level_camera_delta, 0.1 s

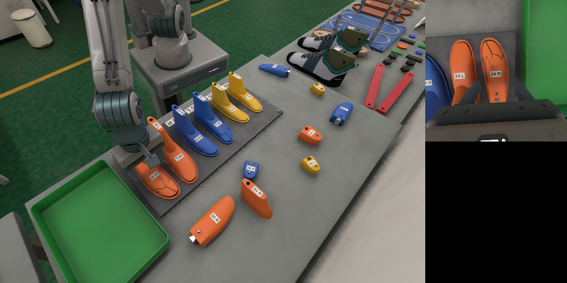R -181 507 282, 0 100 0, -71 0 -70, 71. Base. Camera 563, -1 81 59, 100 1 0

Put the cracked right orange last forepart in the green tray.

R499524500500500500500 B500500500
